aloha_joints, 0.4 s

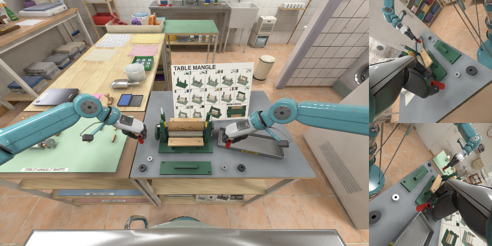R joints 88 58 -107 110 102 -37 -53, 416 -185 120, 17 -1 -99, 1 100 0, 6, tips 15 32 124, 15 61 126, 7 44 66. L joints 55 54 -63 105 90 -59 -55, 436 186 120, 17 0 -99, 1 100 0, 7, tips 16 -30 124, 16 -60 126, 7 -44 65. Torso joints 402. Base. Head 0 50. Camera 116 0 594, 64 0 -77, 0 -100 0
[0.952, 0.942, -1.097, 1.828, 1.570, -1.024, -0.953, 0.07, 0.016, -0.030, 0.124, 0.016, -0.060, 0.126, 0.007, -0.044, 0.065, 1.533, 1.018, -1.876, 1.924, 1.780, -0.642, -0.925, 0.06, 0.015, 0.032, 0.124, 0.015, 0.061, 0.126, 0.007, 0.044, 0.066, 0.402, 0.000, 0.000, 0.000, -0.001, 0.874]

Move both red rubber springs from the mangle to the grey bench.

[0.862, 0.908, -1.123, 1.748, 1.534, -0.940, -1.040, 0.00, 0.016, -0.035, 0.123, 0.017, -0.055, 0.124, 0.007, -0.044, 0.066, 1.415, 0.998, -1.904, 1.891, 1.707, -0.541, -0.947, 0.00, 0.016, 0.037, 0.123, 0.016, 0.056, 0.124, 0.006, 0.044, 0.066, 0.402, 0.000, 0.000, 0.000, -0.003, 0.874]
